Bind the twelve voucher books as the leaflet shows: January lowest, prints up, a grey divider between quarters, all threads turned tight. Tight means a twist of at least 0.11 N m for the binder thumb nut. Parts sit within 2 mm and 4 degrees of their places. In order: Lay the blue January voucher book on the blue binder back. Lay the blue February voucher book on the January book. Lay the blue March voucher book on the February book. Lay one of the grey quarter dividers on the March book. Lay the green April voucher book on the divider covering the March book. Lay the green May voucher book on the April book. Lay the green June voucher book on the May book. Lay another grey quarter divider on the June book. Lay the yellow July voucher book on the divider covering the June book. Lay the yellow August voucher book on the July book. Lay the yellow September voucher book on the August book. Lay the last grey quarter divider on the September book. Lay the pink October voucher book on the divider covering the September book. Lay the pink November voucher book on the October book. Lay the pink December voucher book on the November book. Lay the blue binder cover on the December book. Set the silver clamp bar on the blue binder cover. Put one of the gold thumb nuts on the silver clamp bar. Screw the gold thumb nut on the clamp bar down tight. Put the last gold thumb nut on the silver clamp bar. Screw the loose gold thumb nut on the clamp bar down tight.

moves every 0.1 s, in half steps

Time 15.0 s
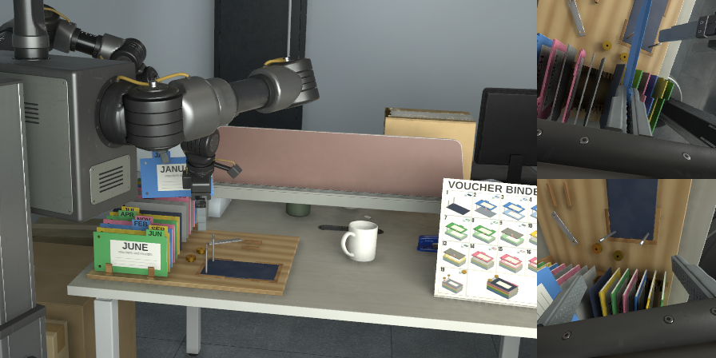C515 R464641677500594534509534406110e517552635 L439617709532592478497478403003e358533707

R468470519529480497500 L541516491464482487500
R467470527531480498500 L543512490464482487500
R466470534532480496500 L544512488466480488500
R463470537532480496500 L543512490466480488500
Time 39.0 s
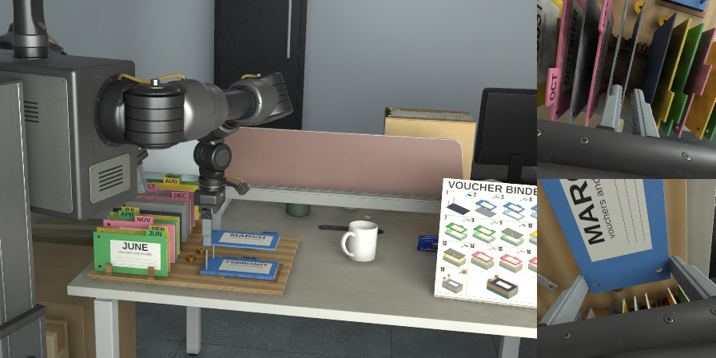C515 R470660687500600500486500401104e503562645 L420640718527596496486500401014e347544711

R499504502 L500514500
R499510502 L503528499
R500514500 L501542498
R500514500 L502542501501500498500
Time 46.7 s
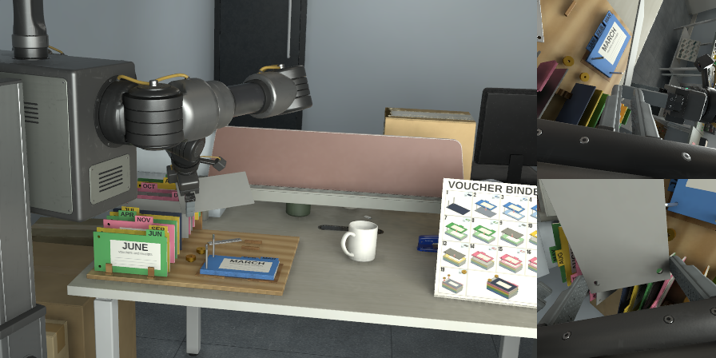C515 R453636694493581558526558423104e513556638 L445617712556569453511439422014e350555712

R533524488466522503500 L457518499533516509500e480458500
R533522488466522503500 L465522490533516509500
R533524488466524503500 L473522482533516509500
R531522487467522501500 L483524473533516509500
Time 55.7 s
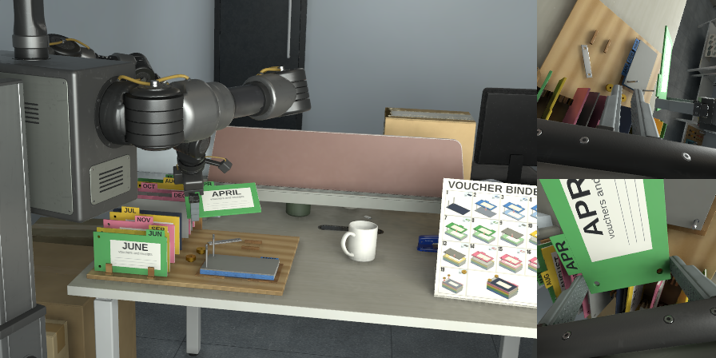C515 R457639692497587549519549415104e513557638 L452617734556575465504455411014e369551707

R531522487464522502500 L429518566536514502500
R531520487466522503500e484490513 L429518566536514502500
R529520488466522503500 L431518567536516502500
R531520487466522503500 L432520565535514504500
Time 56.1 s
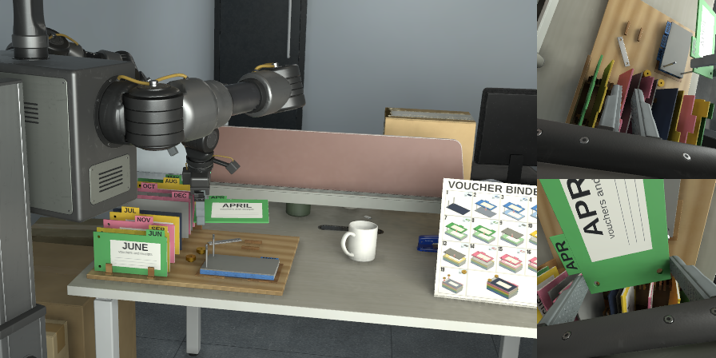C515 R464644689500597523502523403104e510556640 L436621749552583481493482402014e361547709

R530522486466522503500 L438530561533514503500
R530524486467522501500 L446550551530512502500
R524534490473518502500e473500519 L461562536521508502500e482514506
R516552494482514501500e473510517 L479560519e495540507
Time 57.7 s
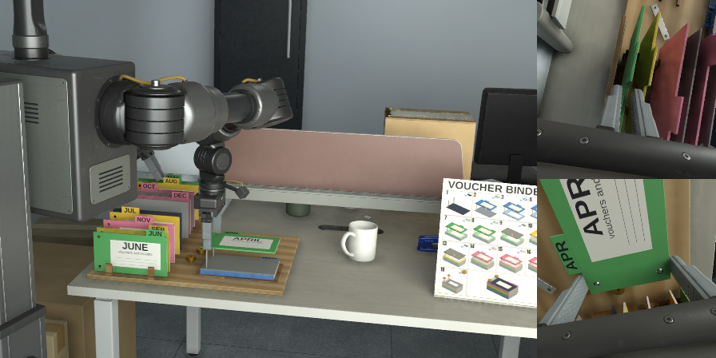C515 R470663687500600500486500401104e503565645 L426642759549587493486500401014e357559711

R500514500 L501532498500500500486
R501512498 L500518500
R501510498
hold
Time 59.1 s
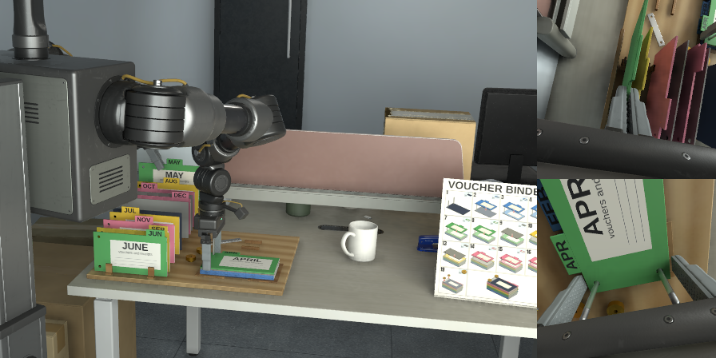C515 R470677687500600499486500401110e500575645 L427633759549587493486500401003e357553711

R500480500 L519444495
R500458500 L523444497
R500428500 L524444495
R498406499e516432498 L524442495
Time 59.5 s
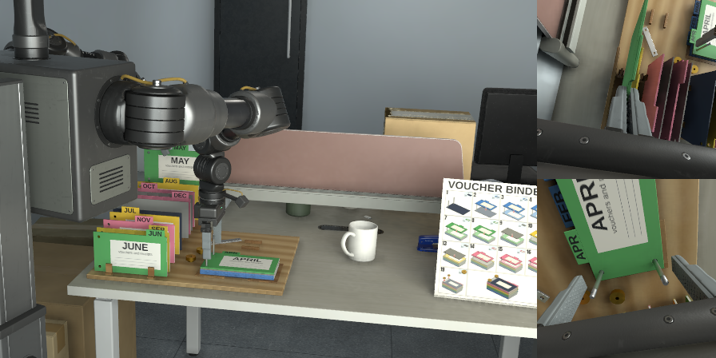C515 R470666687500600500486500401110e502570645 L432622758549587493486500401003e359547709

R491404501509496499500e524428490 L526440494
R484418502518490499500 L528444486496498498500
R479440504525482497500 L532460466487492495500
R475454507529480497500 L539474443478488491500
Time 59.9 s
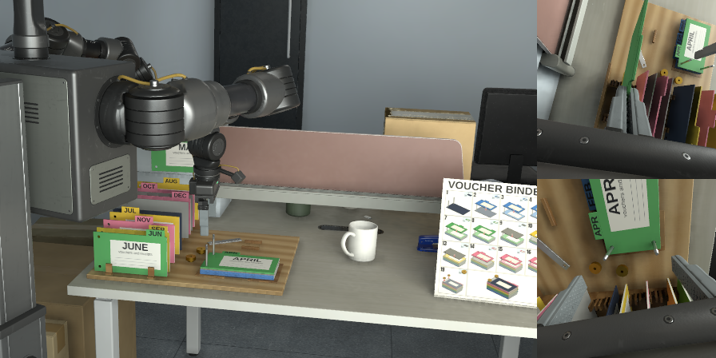C515 R467651688501599513495513401110e506557643 L438612753551585490489494401003e361541708

R472466506529478497500 L534500428472484490500
R471464507531478498500 L531514420466484488500
R469462507532478496500 L528522416466484488500
R470462505532480496500 L529522419466484488500
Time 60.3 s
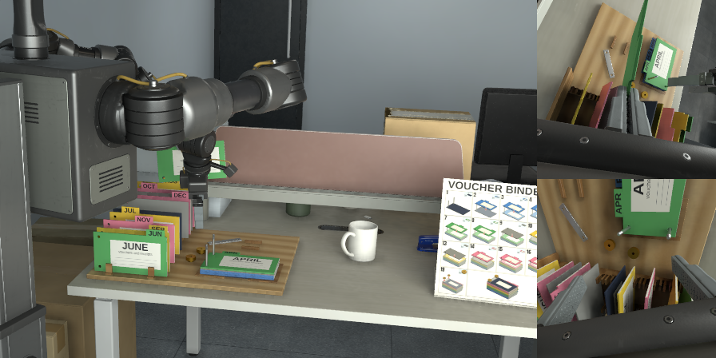C515 R461643689500594535510535407110e510554640 L445615737559577478500473404003e355545710

R472462506532480496500 L530522417465482490500
R472462504531478498500 L530522417463482489500
R470462505531478498500 L530522417464482487500
R470462505531478498500 L529522419466484488500
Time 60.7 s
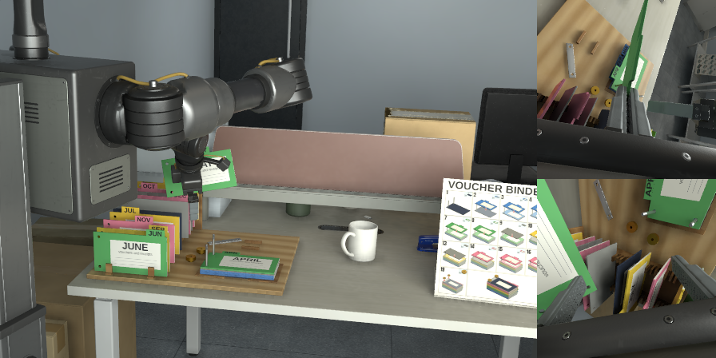C515 R455636690495584555524554419110e513552638 L451619721568566468508450414003e348557712

R470462505532478496500 L529520421466484488500
R471462503531480498500e516504487 L527518425468484489500
R476470501525484497500e512508488 L524514438473486491500
R484478502518488499500e514510488 L517510455482490492500
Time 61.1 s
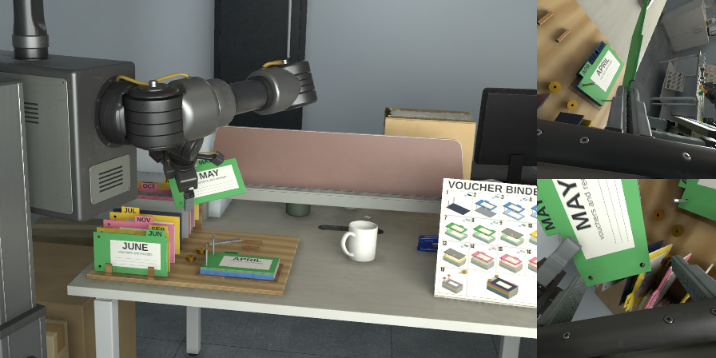C515 R449629690489572569535568435110e516553635 L456623707576554464513433427003e344570712

R491488501509494499500 L508506475489496495500
hold
hold
hold
hold
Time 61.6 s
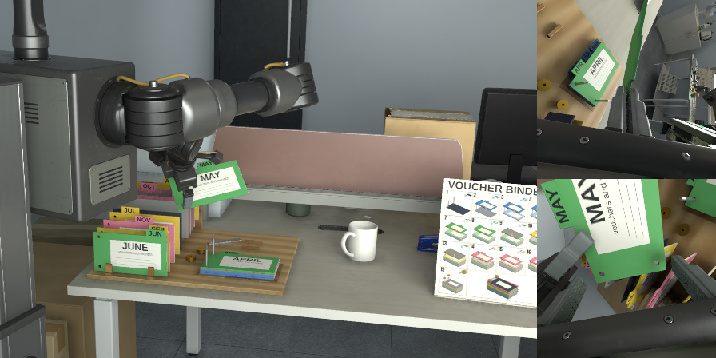C515 R449628691488570570536569437110e517554635 L457623705577552463513430430003e343574711

hold
R498514510
R496524520
R496526520
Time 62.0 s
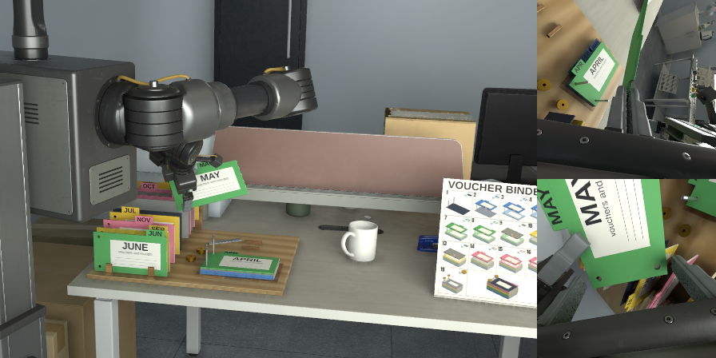C515 R448631693488570570536569437110e516557635 L457623705577552463513430429003e343573712

R496516514
R497510507
R498504504
hold
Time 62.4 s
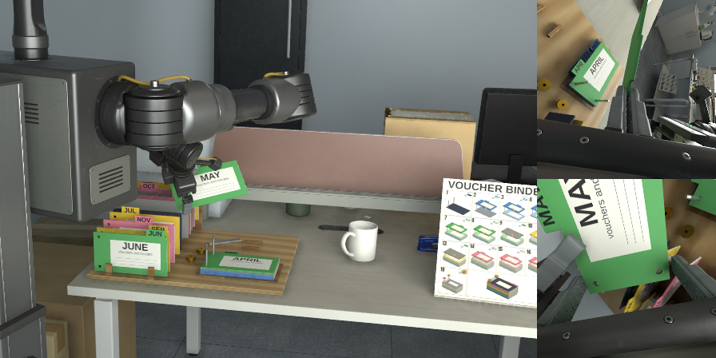C515 R448633695488570570536569437110e516560635 L457623705577552463513430429003e343573712

hold
R500500500500500500485
hold
hold
hold
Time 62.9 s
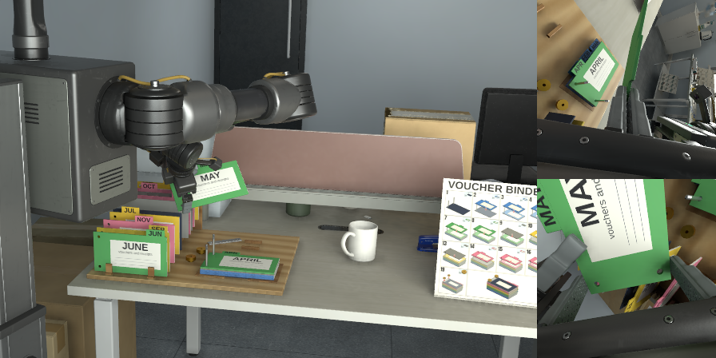C515 R448633695488570570536569437104e516560635 L457623705577552463513430430003e343574711

L500498500500500500511
R500500500
hold
hold
L497498501
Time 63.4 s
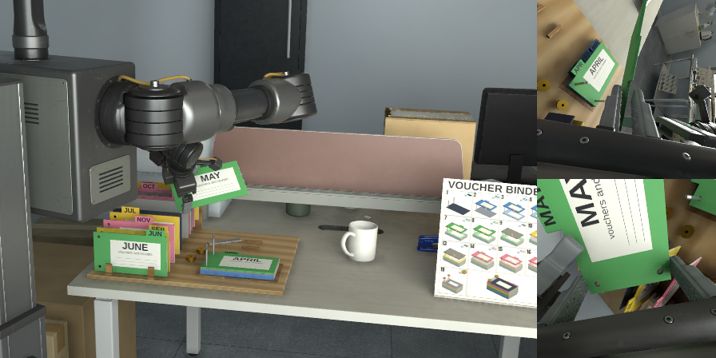C515 R448633695487570570536569437104e516560635 L457623705577552463513430429014e343573712

L484490508
L463480515502500501500
R505504498494504500500 L438472518507504505500
R512508496487508501500 L421474513511508511500
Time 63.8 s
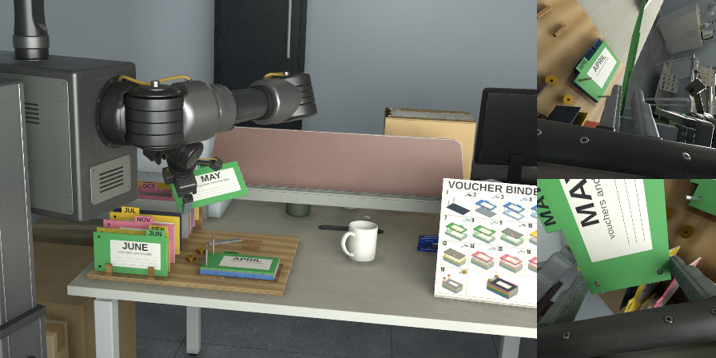C515 R448633695488571569535568436104e516559636 L450620707576553463513432428014e337570712

R520514493478514502500 L419488501516514518500
R528520490471520503500 L427508487522518524500
R535524489466524503500 L435516479525520528500
R538524488466524503500 L438518476525520528500
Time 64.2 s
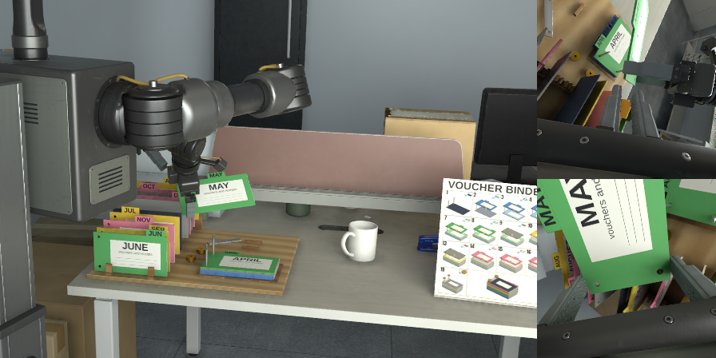C515 R454637693494583556524555420104e513555638 L435620706563569464514445418014e331559713

R533522488466522503500 L441518475523520527500
R531522487466522503500 L445520471524522525500
R531522487467522501500e482486512 L453520461524522525500
R531522487467522501500e485492511 L463522454525520528500
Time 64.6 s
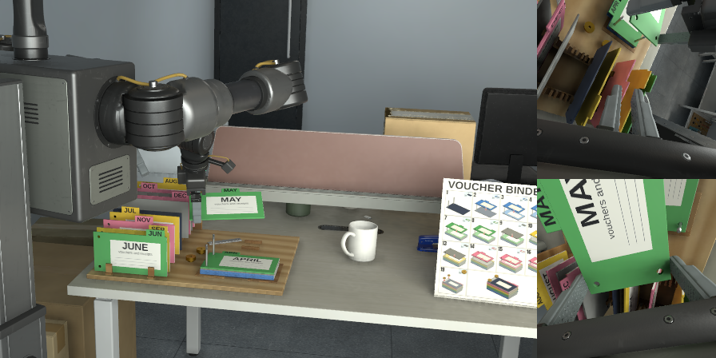C515 R460642691499594535509535407104e510554640 L424624700545584469509462408014e332551712

R531520487466522503500 L470524446525520528500
R531520487466522503500 L477524441525520528500
R531524487466522503500 L479528435523520527500
R529528488469522502500 L481526436524520525500
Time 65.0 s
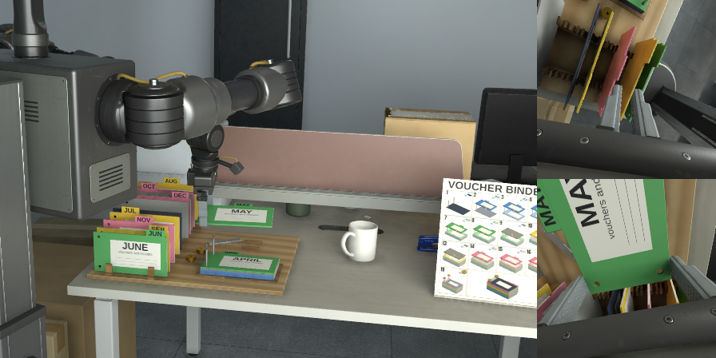C515 R467646688501599512494512401104e507555642 L419629688524595481502480402014e344544712

R521542491476516501500 L481524436524520525500
R511556494487508501500 L483526437524520525500e601476475
R506558496 L485542442522518524500e605494472
R503548497 L488560452518514520500e598520472
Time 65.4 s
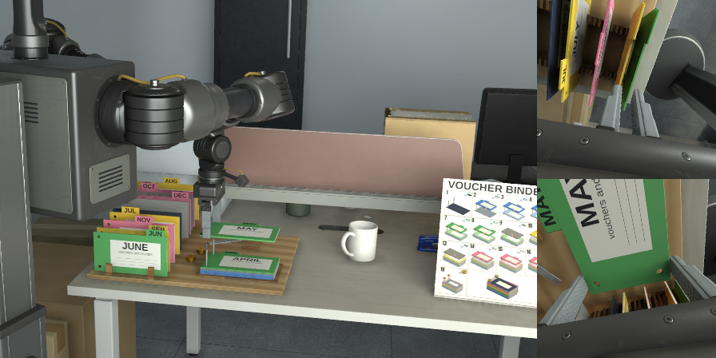C515 R470657687500600500486500401104e504562644 L415635676506600495490496401014e364540707

R502528501501500498500 L492566468510510513500
L494556489505504504500
L496532498
L497512501
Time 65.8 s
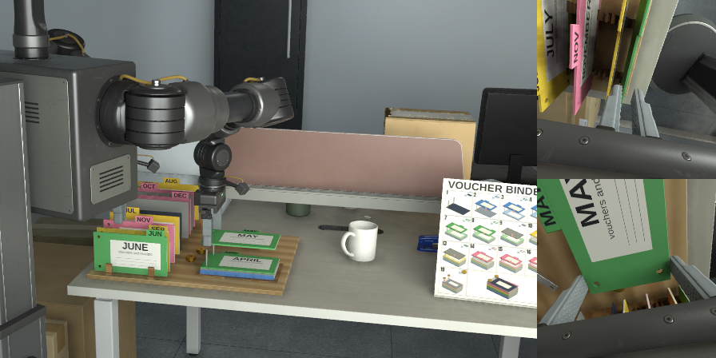C515 R470660687500600500486500401104e503564644 L414646672500600500486500401014e373547705

hold
R501500498
hold
hold
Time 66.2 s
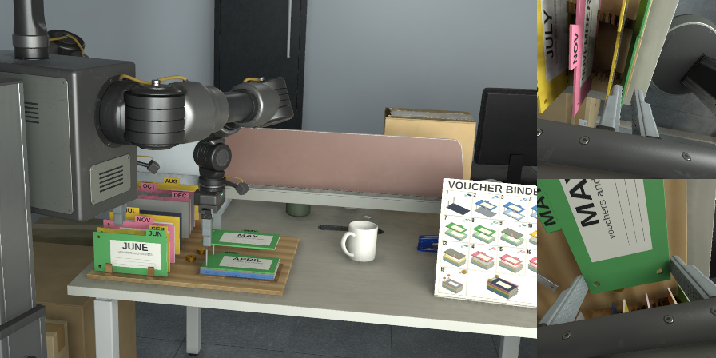C515 R470660687500600500486500401104e503564644 L414646672500600500486500401014e373548705

R500504500 L500512500
R500510500 L500528500
R501514498 L500540500
R502514501 L500544500
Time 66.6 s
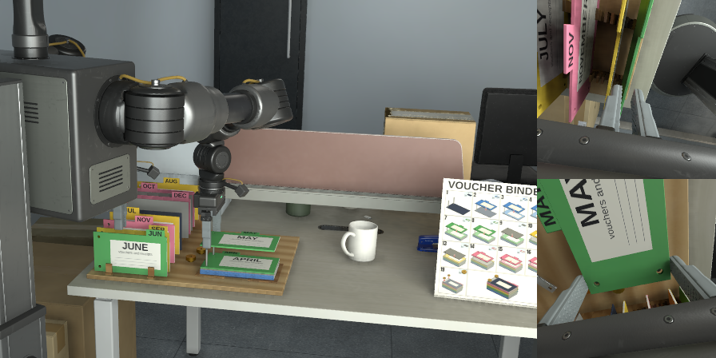C515 R470662687500600500486500401104e503565644 L414651672500600500486500401014e373552705

R500514500 L500540500
R500514500 L500532500500500500486
R498512499 L499518497
R500510500
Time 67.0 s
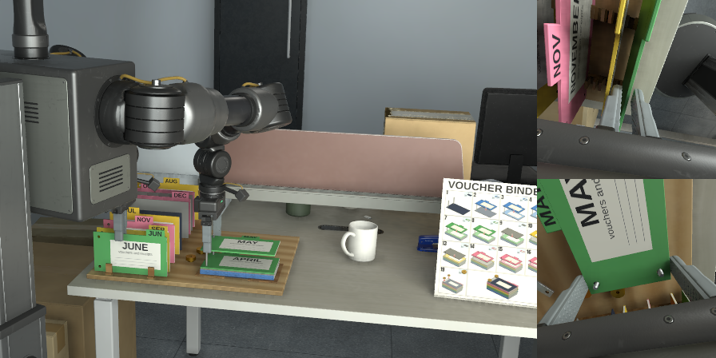C515 R470665687500600500486500401104e503568644 L414658672500600500486500401013e374557705

R500506500
hold
hold
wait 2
R500522500 L500480500
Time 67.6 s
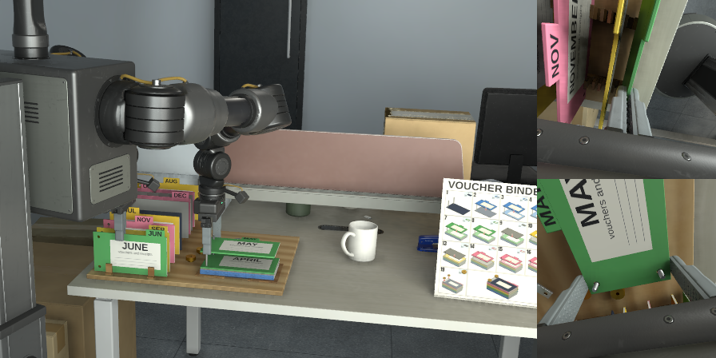C515 R470666687500600500486500401104e502568645 L414658672500600500486500401003e374557705

R500542500 L500456500
R499550497 L499428502
R501538498500500500510 L497412501
R500522500 L494404500e480414496
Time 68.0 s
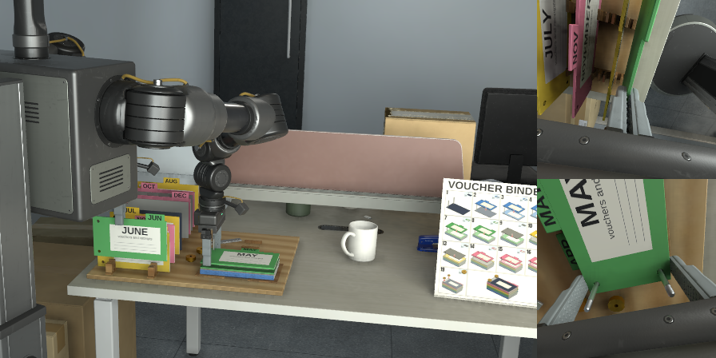C515 R470674687500600500486500401104e501574645 L414645672500600500486500401003e372547705

R500504500e497496503 L490402498
R500480500 L489402500
R500458500 L490402504
R498430499 L490408513494498500500
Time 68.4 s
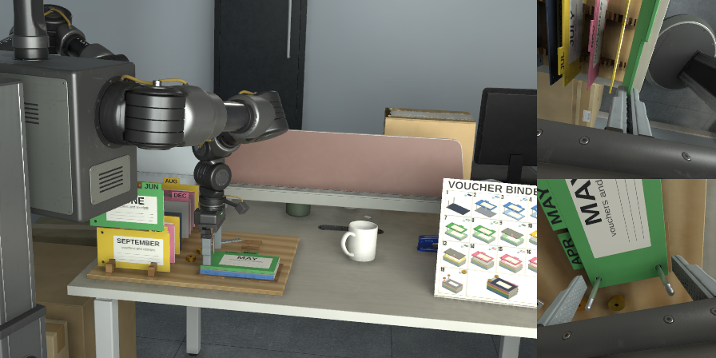C515 R470672687500600500486500401110e501572645 L412625672500600500486500401003e366530703

R499406497 L494420524486494496500
R495404487509494499500 L502454542477488493500
R488418476519488497500 L508490558472486490500
R486434466525482497500 L511514567468484489500
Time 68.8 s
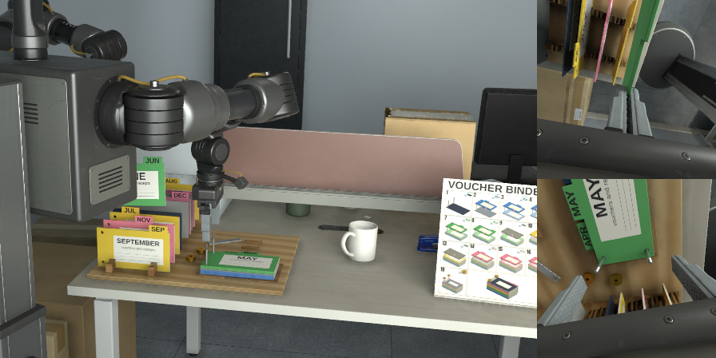C515 R469656685501600504488504401110e508560642 L412615678504599489492489401003e352528706

R485446463529480497500e544460466 L515518569468482489500
R482454466531480498500 L515520569468482489500
R477456473531478498500 L516518565468482489500
R472460488529478497500 L521518565468482489500
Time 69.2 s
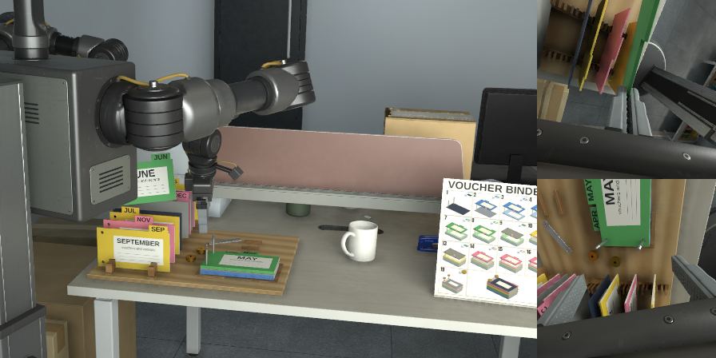C515 R466644678501597525502525403110e515553636 L415618692513593467501467406003e344538710

R471462503529480497500 L533516561468482489500
R468466519531480498500 L559514551470484490500
R467470527532478496500 L587514536472484490500
R466472534532478496500 L607510519477486493500
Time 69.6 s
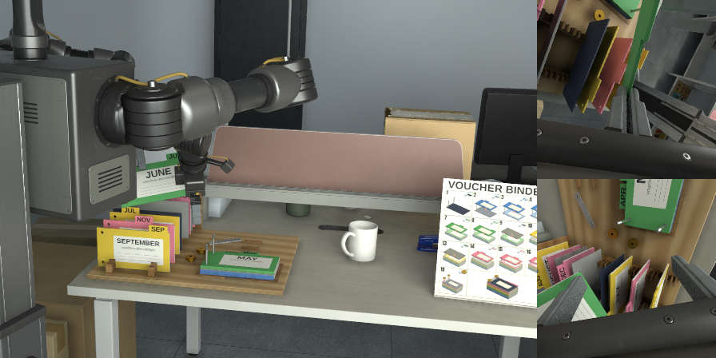C515 R459636681497588548519548414110e516552635 L426622704526581447509444418003e352547711

R466470536531478498500 L617508505482490492500
R463470537531478498500 L617504499485492494500
R464470535531480498500 L610504496487492495500
R471476527525484497500e507520494 L590504496489492495500
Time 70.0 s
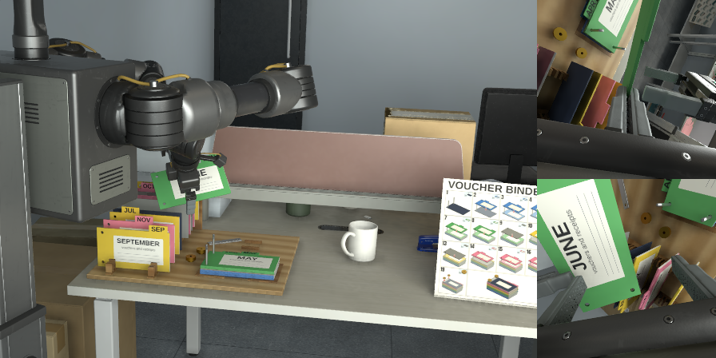C515 R451630688490575565532564430110e517556635 L449623705533573440512433426003e376553704

R482482518518490499500e507512494 L564504496493494497500
R487490510509494499500 L535500499
hold
hold
